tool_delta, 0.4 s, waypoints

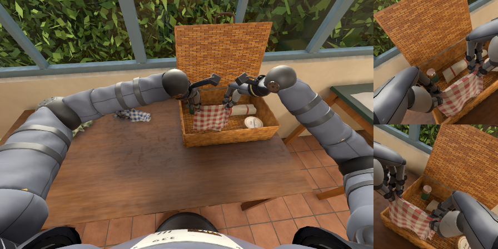R 162 412 422, -28 96 -6, -21 0 98, 0, tips 14 38 124, 21 51 126, 4 53 125, -12 46 121, -27 69 109. L 48 411 414, 29 96 -2, -7 0 -100, 1, tips 14 -36 125, 21 -50 126, 4 -54 125, -12 -47 121, -27 -49 109. Base. Head 0 52. Camera 694, 0 79 62, 100 0 0

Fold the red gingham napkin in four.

R456510490501500497500t503518494i498487495m500496498l500500500 L538481516502500497499t502487497i499508497m500502499r500500500l500500500 B500500500
